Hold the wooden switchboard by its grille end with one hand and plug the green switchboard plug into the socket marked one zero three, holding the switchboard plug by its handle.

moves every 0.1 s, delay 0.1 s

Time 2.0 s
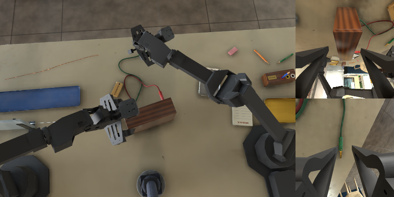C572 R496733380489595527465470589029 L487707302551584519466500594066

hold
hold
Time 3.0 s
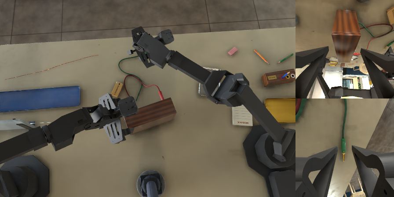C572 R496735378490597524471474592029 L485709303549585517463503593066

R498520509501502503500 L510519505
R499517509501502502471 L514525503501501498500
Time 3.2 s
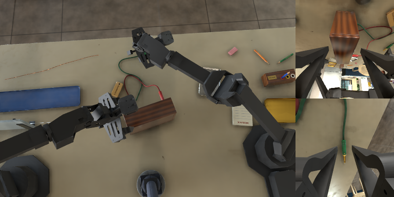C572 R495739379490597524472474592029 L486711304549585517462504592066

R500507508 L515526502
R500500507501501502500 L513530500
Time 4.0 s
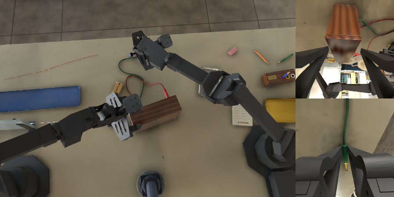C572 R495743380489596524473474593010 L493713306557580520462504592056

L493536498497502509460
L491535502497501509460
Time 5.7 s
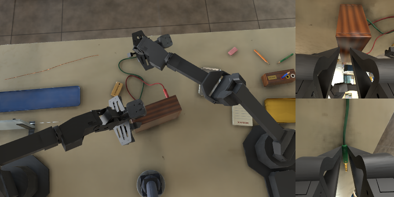C572 R495743380489596524473474593010 L493711302555581518464503593027

L483481503500498501500
L482481504500498501522
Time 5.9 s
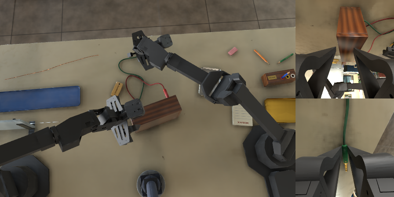C572 R495743380489596524473474593010 L491709302554582518464503593042

L481483504500498501500
L482483503500498501515
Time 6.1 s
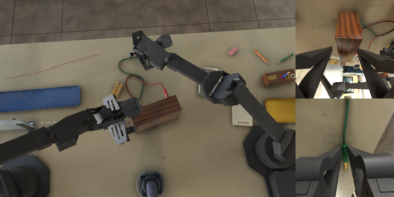C572 R495743380489596524473474593010 L488708303552584518463503593058

L484484502500498501500
L487485502500498500500
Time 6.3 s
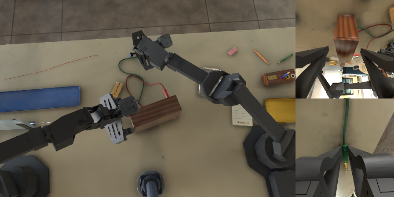C572 R495743380489596524473474593010 L485708303550585517463503593066

hold
hold
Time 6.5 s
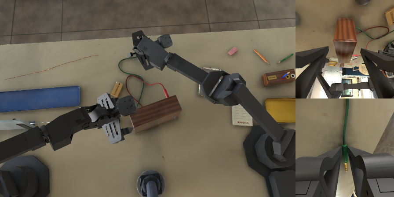C572 R495743380489596524473474593010 L484707303549585517462503593066

hold
L498489502
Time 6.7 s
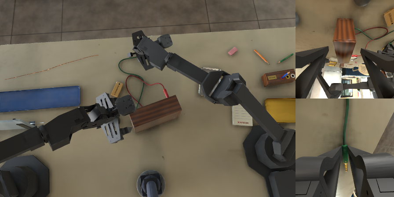C572 R495743380489596524473474593010 L484707303549586517462503593066

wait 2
L513489504
L525489505
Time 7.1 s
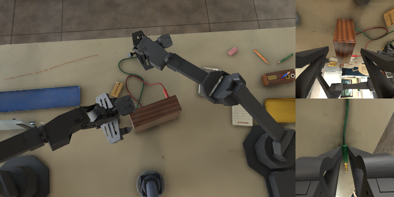C572 R495743380489596524473474593010 L484707303549586517462503592066

L528489505
L522490502
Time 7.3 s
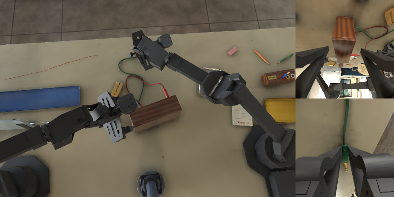C572 R495743380489596524473474593010 L488707304549585518461503592066

hold
hold
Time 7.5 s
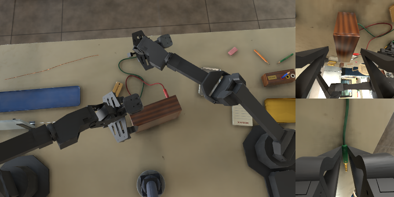C572 R495743380489596524473474593010 L489707304549586518461503592066

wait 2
L507490503501499497500
L507491506501499496500
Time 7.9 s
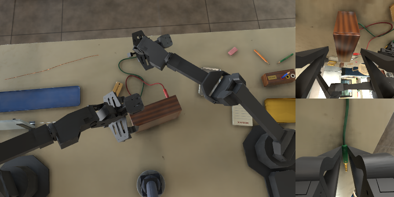C572 R495743380489596524473474593010 L489707304549585518461503592066

L507492507
L507494509501499496500
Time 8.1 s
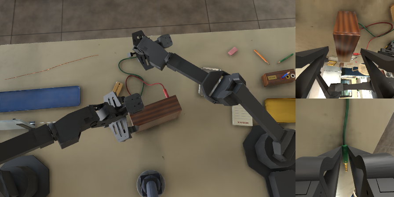C572 R495743380489596524473474593010 L490707304549585517461504592066

L506501508501499497500
L507509505501499498500
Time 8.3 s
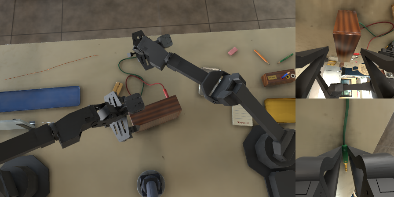C572 R495743380489596524473474593010 L490708304549585517461504592066

L511518503
L514527501500501499500
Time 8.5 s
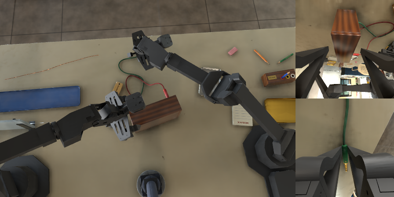C572 R495743380489596524473474593010 L491710305550585518460504592066

L515529500500501499500
L514526501
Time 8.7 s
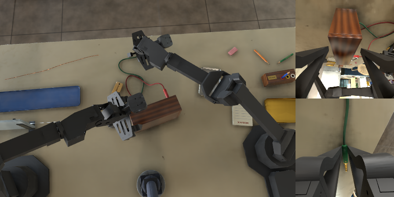C572 R495743380489596524473474593010 L493715306550585518460504592066

L512517501
L509510502
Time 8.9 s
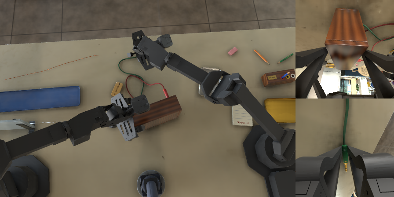C572 R495743380489596524473474593010 L495721306550585517460504592066

hold
hold
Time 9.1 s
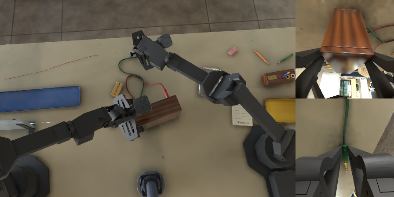C572 R495743380489596524473474593010 L496722307549585517460504592066

hold
L504494499501501498460
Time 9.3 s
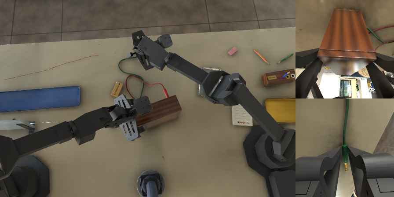C572 R495743380489596524473474593010 L496723307549585517460505592066

L504493499501501498460
L504494500501500498460
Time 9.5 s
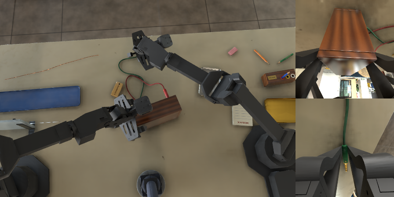C572 R495743380489596524473474593010 L496723307550585517461505592058

L504494499501500498490
L504494499501500498490
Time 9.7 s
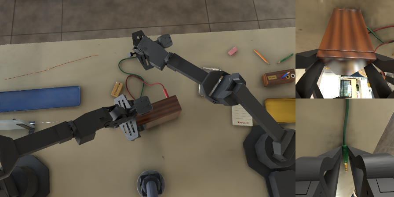C572 R495743380489596524473474593010 L496723307550585517460505592058

L504494499501500498490
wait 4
R497477503504494501500 L500501499500500501500
R494462501508486501500 L496507499499500503500
R494453500513475500500 L495509499
